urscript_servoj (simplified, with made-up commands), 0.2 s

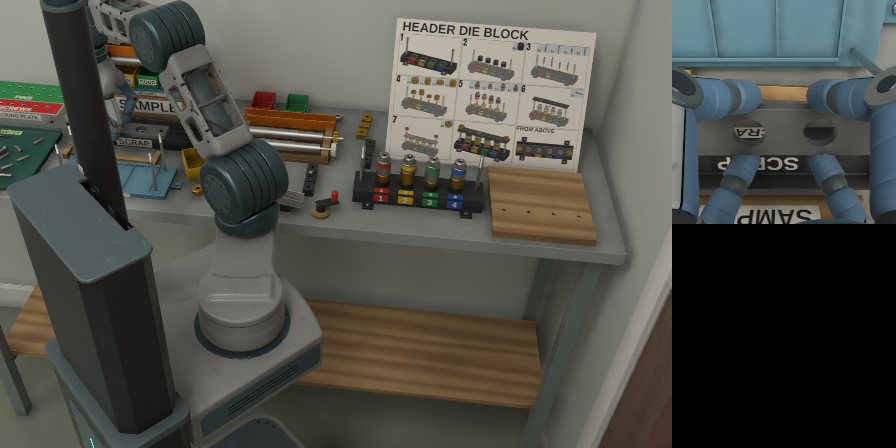R joints -51 -43 35 72 0 73 6, 133 594 87, 0 0 -100, 3 100 0, 55, tips 0 -35 156, 35 0 156, 0 40 157, -40 0 157. Torso joints 545. Base. Camera -379 -703 963, 51 56 -65, 76 -65 3
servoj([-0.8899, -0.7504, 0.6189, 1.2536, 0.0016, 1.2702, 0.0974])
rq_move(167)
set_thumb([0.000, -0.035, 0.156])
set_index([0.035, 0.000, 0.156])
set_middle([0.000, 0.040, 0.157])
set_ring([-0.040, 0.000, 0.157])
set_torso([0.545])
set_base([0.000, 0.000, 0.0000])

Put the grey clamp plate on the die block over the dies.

servoj([-0.9228, -0.7045, 0.5635, 1.1695, 0.0067, 1.4109, 0.0791])
rq_move(191)
set_thumb([0.000, -0.015, 0.148])
set_index([0.003, 0.000, 0.141])
set_middle([0.000, 0.007, 0.143])
set_ring([-0.007, 0.000, 0.143])
set_base([0.000, 0.000, -0.0001])
